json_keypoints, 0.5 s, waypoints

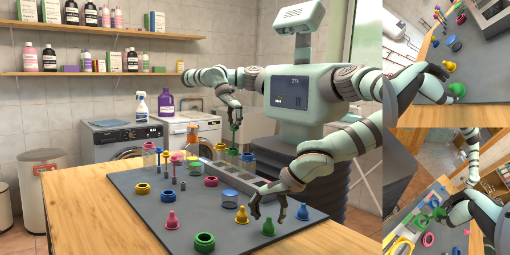R 321 -37 1095, 1 0 -100, 0 100 0, 15, tips 13 26 104, 19 54 105, 3 53 105. L 466 293 916, 0 0 -100, -51 86 0, 44, tips 12 -11 104, 18 -67 105, 3 -68 105. Base. Camera 979 761 1284, -50 -84 -19, -86 51 0
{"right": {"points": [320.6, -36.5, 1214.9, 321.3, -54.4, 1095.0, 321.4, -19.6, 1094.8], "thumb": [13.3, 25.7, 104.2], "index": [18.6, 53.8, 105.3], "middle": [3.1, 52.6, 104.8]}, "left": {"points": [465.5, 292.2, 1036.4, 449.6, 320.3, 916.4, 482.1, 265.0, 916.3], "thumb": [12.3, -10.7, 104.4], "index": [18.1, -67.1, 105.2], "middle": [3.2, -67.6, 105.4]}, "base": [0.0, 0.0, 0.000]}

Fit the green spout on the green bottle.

{"right": {"points": [319.7, -36.4, 1142.3, 320.5, -46.9, 1022.4, 320.6, -26.9, 1022.3], "thumb": [15.2, 41.7, 99.3], "index": [17.3, 40.7, 101.2], "middle": [4.1, 48.5, 102.8]}, "left": {"points": [465.8, 291.6, 1009.8, 458.9, 304.8, 889.8, 473.7, 279.5, 889.8], "thumb": [12.4, -28.8, 104.5], "index": [18.1, -49.3, 105.4], "middle": [3.3, -52.6, 105.4]}, "base": [-0.1, -0.1, 0.000]}
